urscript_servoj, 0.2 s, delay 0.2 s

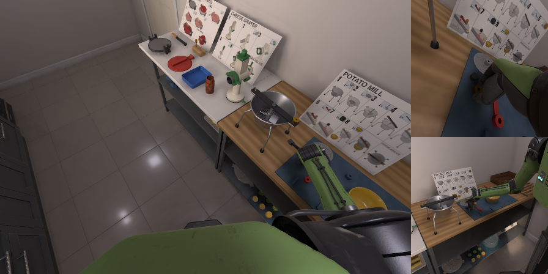R joints -5 36 83 -66 76, 395 -501 886, 0 0 -100, 35 -94 0, 10, tips 15 29 124, 16 64 125, 7 44 66, -10 40 58. Torso joints 893. Base. Camera 118 -8 1633, 52 -5 -85, -10 -99 0
servoj([-0.0944, 0.6298, 1.4424, -1.1556, 1.3328])
rq_move(229)
set_thumb([0.015, 0.029, 0.124])
set_index([0.016, 0.064, 0.125])
set_middle([0.007, 0.044, 0.066])
set_ring([-0.010, 0.040, 0.058])
set_torso([0.893])
set_base([0.000, 0.000, 0.0000])

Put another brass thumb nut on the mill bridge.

servoj([-0.0812, 0.6405, 1.4886, -1.2642, 1.3991])
rq_move(255)
set_thumb([0.016, 0.042, 0.120])
set_index([0.018, 0.050, 0.121])
set_middle([0.007, 0.045, 0.063])
set_ring([-0.010, 0.041, 0.057])
set_base([0.000, 0.000, 0.0001])
